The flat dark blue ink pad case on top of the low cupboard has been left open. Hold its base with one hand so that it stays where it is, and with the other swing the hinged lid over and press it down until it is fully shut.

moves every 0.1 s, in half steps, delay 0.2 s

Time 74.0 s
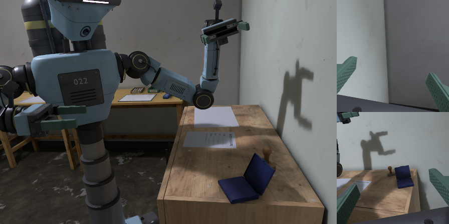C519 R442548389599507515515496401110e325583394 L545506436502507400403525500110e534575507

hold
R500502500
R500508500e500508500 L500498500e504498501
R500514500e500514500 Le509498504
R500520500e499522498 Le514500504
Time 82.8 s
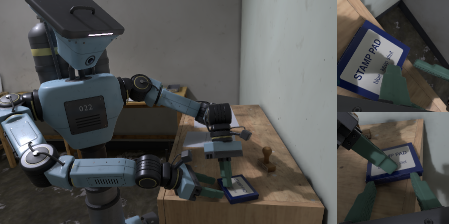C519 R529614394589544516518500402055e406584393 L537613396502585448413475457000e538594493

L499560502
L499542502
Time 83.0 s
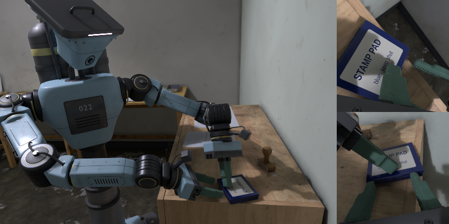C519 R529613394589544516518500402055e406584393 L537613396502584446413475457000e538594494

R505504496500500500518 L499522502
R499500496 L499498504
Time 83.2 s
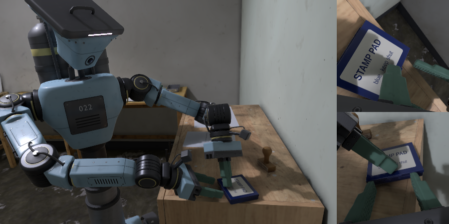C519 R529614394589544516518500402055e406584393 L537613396502584446413475457000e538594495

R487496498500500500540 L498470509507500502528
R469488494 L501432516
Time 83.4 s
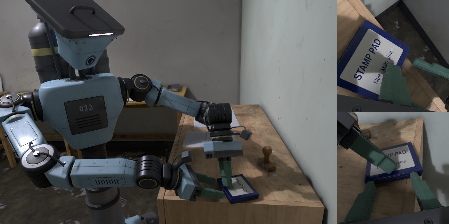C519 R529614394589544516518500402062e406584393 L537613396501586449413475457000e538593494

R456480492500500500527 L501410527500500500540
R445476491 L502406535500500500540
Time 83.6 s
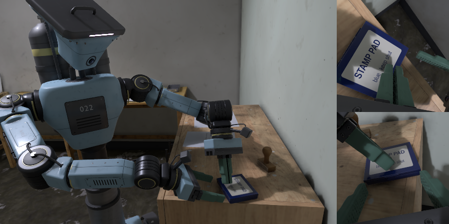C519 R527613394589544516518500402091e405584391 L537609397500587450414475456010e538592493

R443478491 L500412537500500500540
R454484490 L500428531500500500540
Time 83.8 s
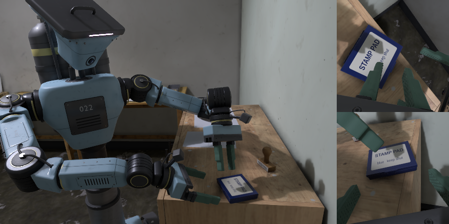C519 R522611392589544516518500402110e400583387 L537598400501587450414475456039e540588493

R467490495 L500452521500502500540
R485496498 L501476510500502500535
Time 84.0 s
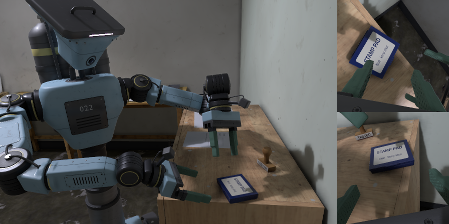C519 R516608391589544515517500402110e394581383 L537589404501586450414475456068e541584494

hold
R501500502
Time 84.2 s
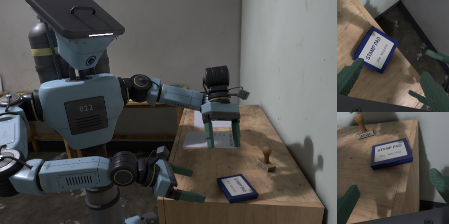C519 R513608391589544516517500402110e390580381 L537585406500586450413475457097e542582494

hold
hold
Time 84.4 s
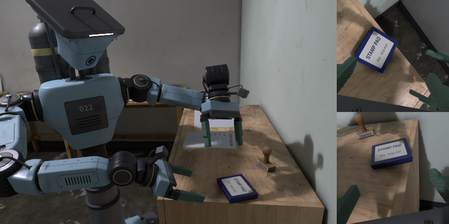C519 R513608391589544516518500402110e390580380 L537585407500586450413475457110e542581494

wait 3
L498500501
hold
hold
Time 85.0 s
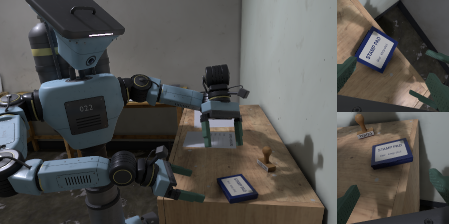C519 R513607391589544516518500402110e390580380 L537585406500586450413475457110e542581494

hold
hold
